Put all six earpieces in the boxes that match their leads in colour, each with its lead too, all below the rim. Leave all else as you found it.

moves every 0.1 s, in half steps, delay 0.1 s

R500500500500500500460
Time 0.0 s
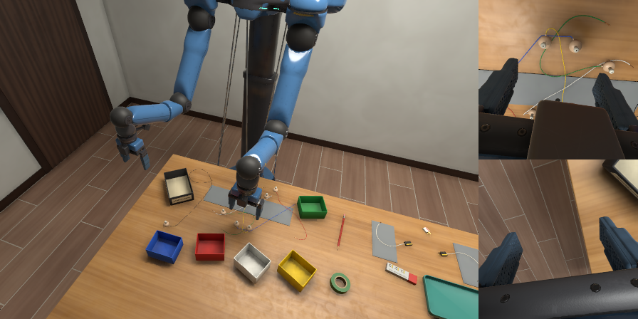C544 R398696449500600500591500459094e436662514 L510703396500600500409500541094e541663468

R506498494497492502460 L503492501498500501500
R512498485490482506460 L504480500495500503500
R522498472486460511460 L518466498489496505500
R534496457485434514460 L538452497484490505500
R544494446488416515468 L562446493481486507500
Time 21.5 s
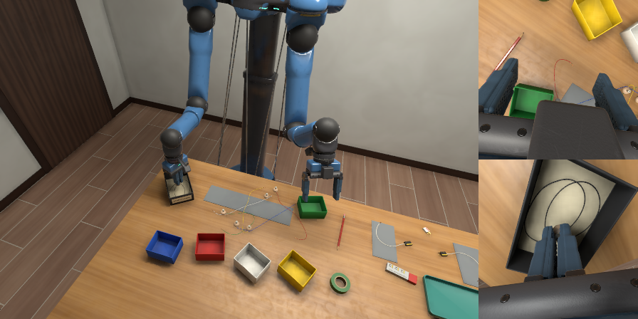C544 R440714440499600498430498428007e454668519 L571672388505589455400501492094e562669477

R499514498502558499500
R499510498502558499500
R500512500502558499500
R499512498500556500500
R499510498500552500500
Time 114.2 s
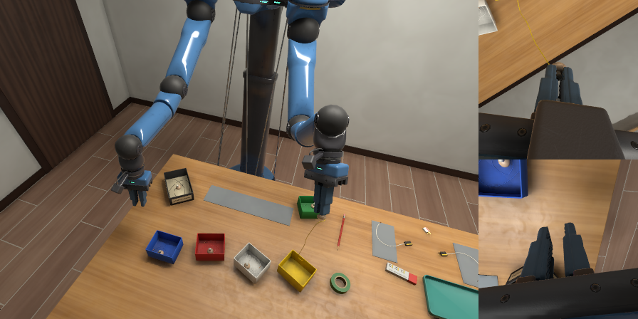C544 R417689393496599485400497505017e440625479 L555638351499584446556455430007e558641444

L504508500501498502500
L511516498504494502500
L517524496508490505500
L521530496509486506500
L521538496512484507500
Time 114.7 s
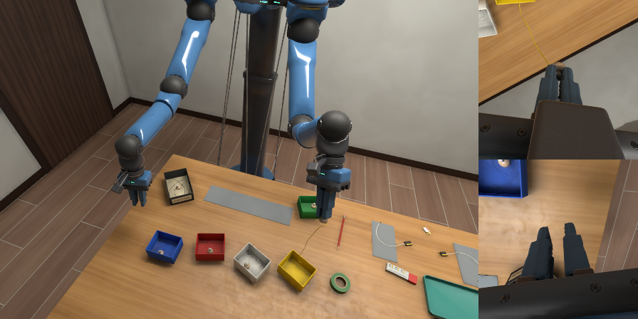C544 R417689393496599485400497505017e440625479 L559644351500587450562461432007e559641444

L518546495513486506500
L513552494514496500500
L507556493514508496500
L502558492511526488500
L497560492510544482500
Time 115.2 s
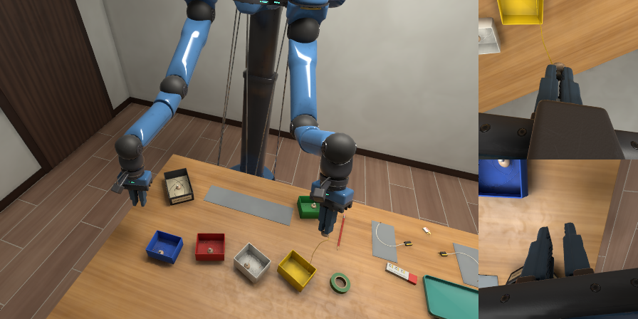C544 R417689393496599485400497505017e440625479 L562659349501592462559469425007e560640443

L493560493508558478500
L492558491507566477500
L492558491505570475500
L492554488503572475500
L494548487501574476500
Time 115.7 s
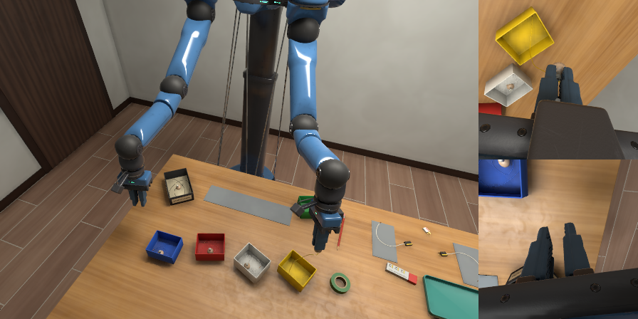C544 R417689393496599485400497505017e440625479 L560675346500595468496468406007e560639442

L497544485501576476500
L499540484500578474500
L501536483500578474500
L502534485500580474500
L501534487500580474500
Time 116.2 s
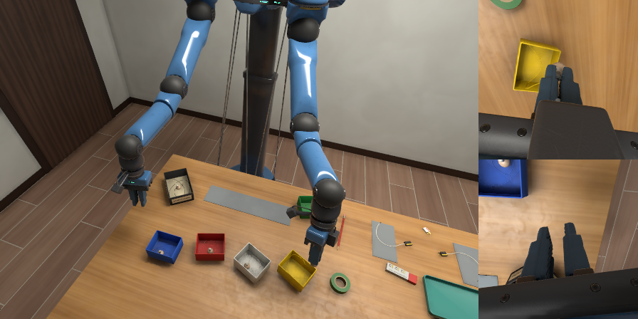C544 R417689393496599485400497505017e440625479 L559687341499595469426479436007e560635439

L501532490499580472500
L500528493499582472500
L498524497502584473500
L496524500502584473500
L492526505499584472500
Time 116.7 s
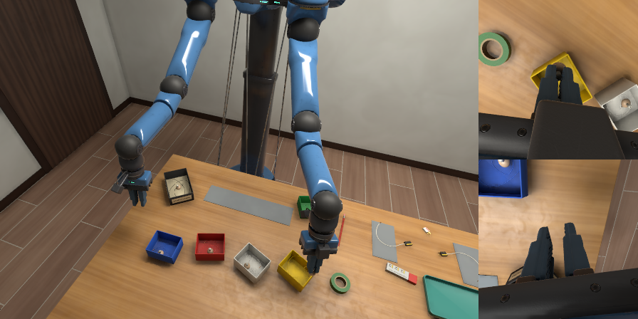C544 R417689393496599485400497505017e440625479 L559695339500595470400503510007e559632437

L488526508499584472500
L486526511500582474500
L483526514499582477500
L480528517499580477500
L479526518498580475500
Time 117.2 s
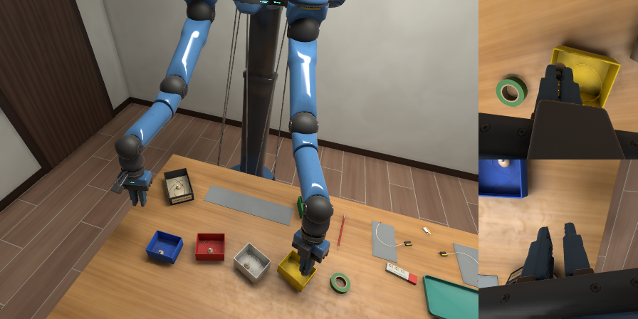C544 R417689393496599485400497505017e440625479 L555703342499595470440524577007e557636439

L475526521498580475500
L474524522498580475500
L475522523498580475500
L476522525498580475500
L478520521498580475500
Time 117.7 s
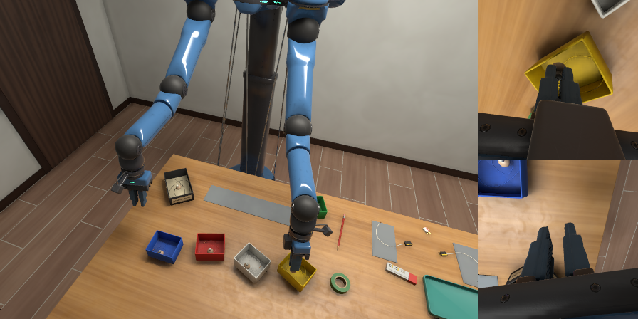C544 R417689393496599485400497505017e440625479 L548710348498595469517531594007e555643446

L483518518498580475500
L490516511498576478500
L495518503498570478500
L502516496499564479500
L510514494499558479500
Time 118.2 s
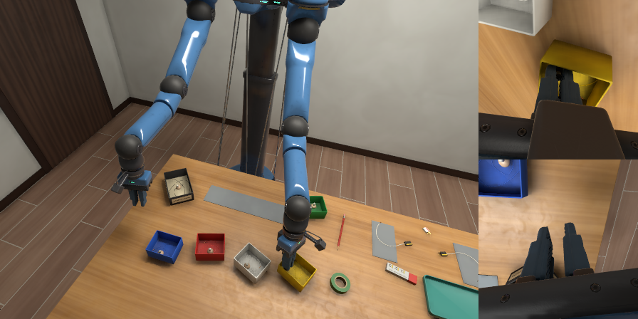C544 R417689393496599485400497505017e440625479 L545715351498595469579521558007e554644447

L517514494498554482500
L517516496499550484500
L515512497497544485500
L511510498499538487500
L506506501500522493500
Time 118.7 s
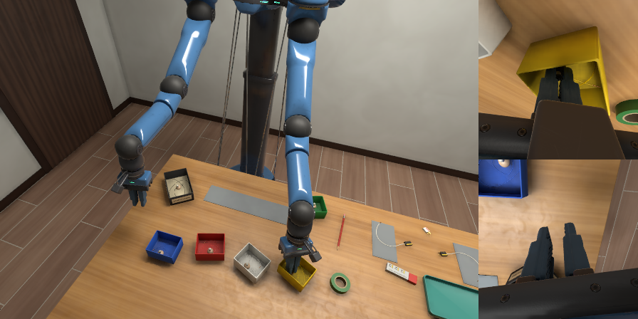C544 R417689393496599485400497505017e440625479 L549719349498595469598507517007e555641444

hold
hold
L499500503500500500500
hold
L500500500
hold
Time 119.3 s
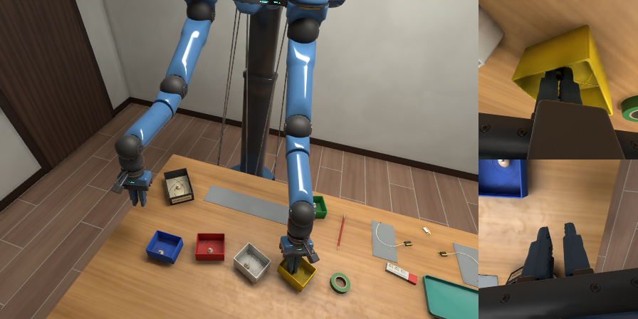C544 R417689393496599485400497505017e440625479 L549719350498595469599506514007e555642444

hold
L500498500500500500510
hold
hold
hold
hold
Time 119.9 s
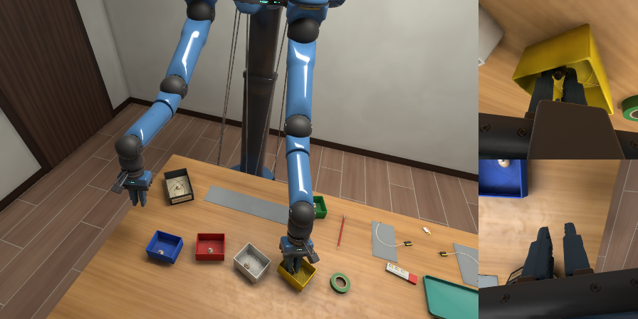C544 R417689393496599485400497505017e440625479 L549719349498595469599506514017e555641444

hold
L501498502
L500490504
L500480507
L500464512
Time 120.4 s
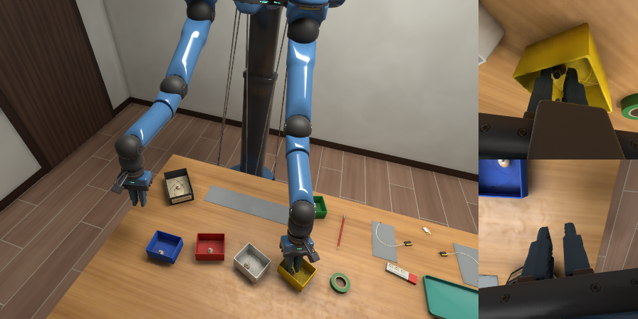C544 R417689393496599485400497505017e440625479 L549717350498595469599506514017e555643446

L502448518
L501434523
L502426525
L501430523
L500442519
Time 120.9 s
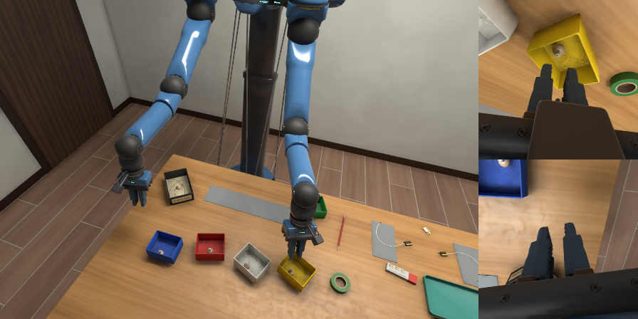C544 R417689393496599485400497505017e440625479 L550699356498595469599506514017e556650454

L500460512
L500476507
L500488504
hold
hold
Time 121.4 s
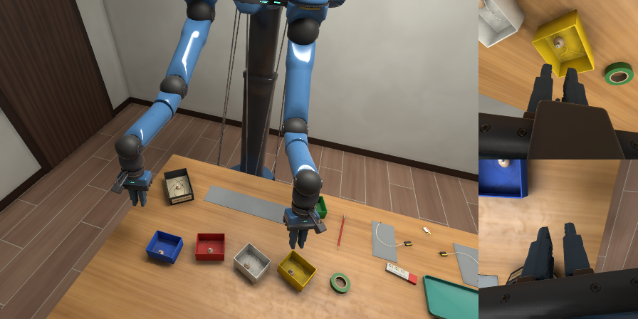C544 R417689393496599485400497505017e440625479 L550693358498595469599506514017e556651455

R498500501500500500540 L494496509500502500540
R498500501500500500540 L485490517500504500540
R500498500500500500540 L471484533500506500540
R500498500500500500540 L458476546500508500540
R501498502500500500540 L448472560500512500540
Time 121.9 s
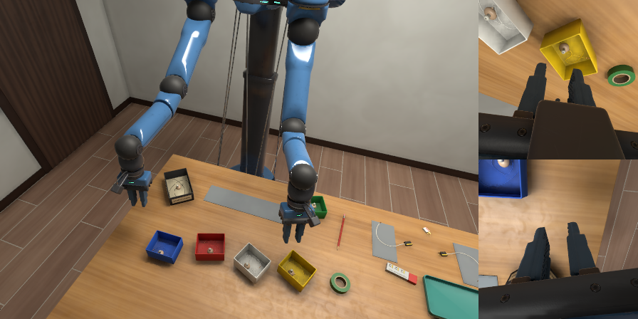C544 R417689393496599485400497505039e440624479 L544690365497595469599506509044e554655460

R501498502500500500540 L441468567500514500540
R500500500500500500540 L437466569500514500535
L437466569501516502500
L445470562501514502500
L454476551503512501500
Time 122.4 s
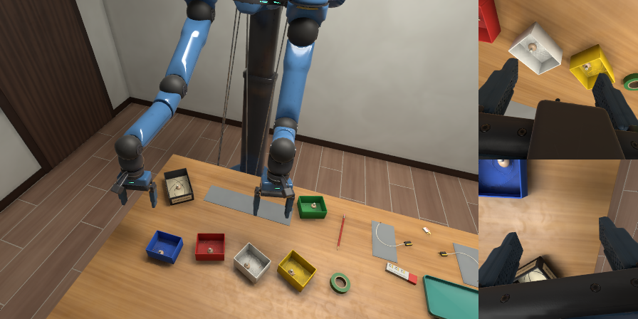C544 R417689393496599485400497505093e440624479 L527681383492595469600507495094e549661470

R501498502 L466484536502510499500
L479490523500506500500
L490494511
hold
hold
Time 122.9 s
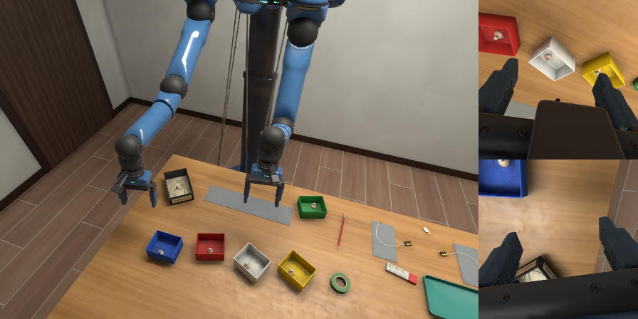C544 R417689393496599485400497505093e440625479 L522678388491595470599506491094e547662473

hold
L490500506500504500500
L475498513500506500500
L457498523500510500500
L442500532500516500500
L434500535500518500500
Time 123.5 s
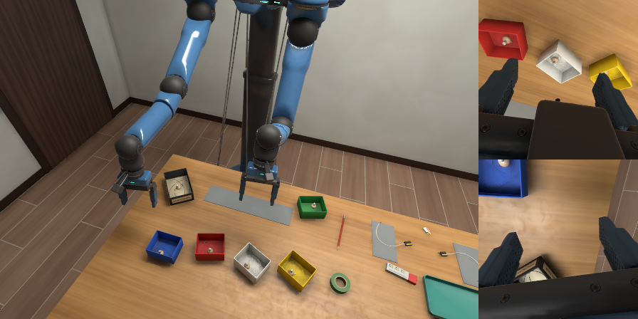C544 R417689393496599485400497505093e440625479 L515678392489595471599506484094e545662475

L438498533500516500500
L454498525501512502500
L472500516501508502500
L487500509
hold
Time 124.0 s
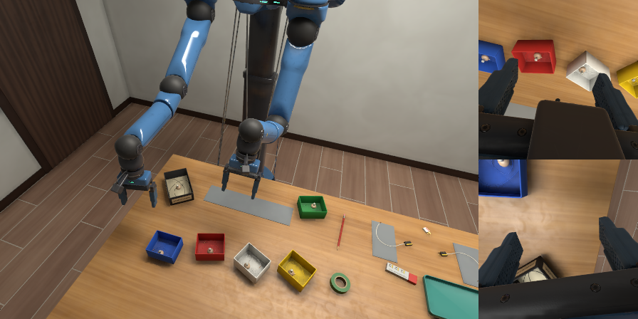C544 R417689393496599485400497505093e440625479 L502678399486595472596507473094e542662477

hold
L500500500
hold
hold
hold
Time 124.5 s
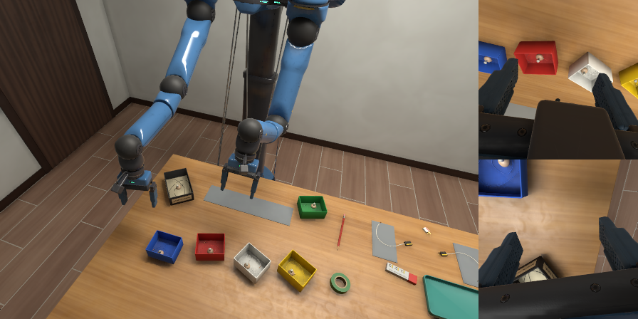C544 R417689393496599485400497505093e440625479 L502678399485595472596507473094e542662477

hold
hold
hold
hold
hold
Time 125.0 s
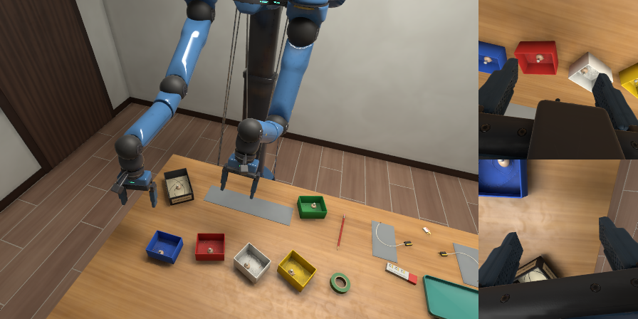C544 R417689393496599485400497505093e440625479 L502678399485595472596507473094e542662477

done
